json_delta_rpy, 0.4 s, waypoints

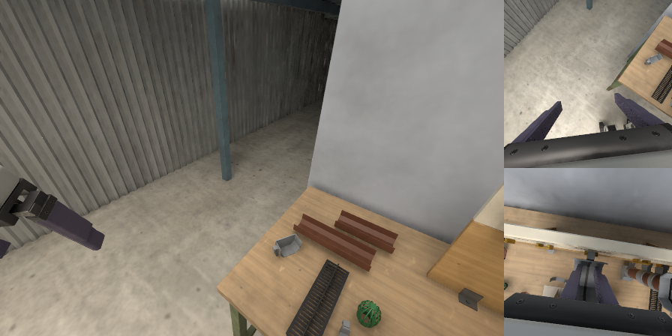R 199 -806 315, 15 -15 -98, -70 -71 0, 29. L 388 280 392, 34 0 -94, 0 -100 0, 128. Base. Camera 159 -10 659, 83 -9 -54, -11 -99 0

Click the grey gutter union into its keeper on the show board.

{"right": {"position": {"x": -0.9, "y": -0.3, "z": -18.6}, "rotation": {"roll": 0.1, "pitch": 0.1, "yaw": 0.0}, "grip": 0.14}, "left": {"position": {"x": 0.0, "y": -0.1, "z": 0.0}}, "base": {"forward": -0.3, "left": 0.1, "turn_left": 0.0}}
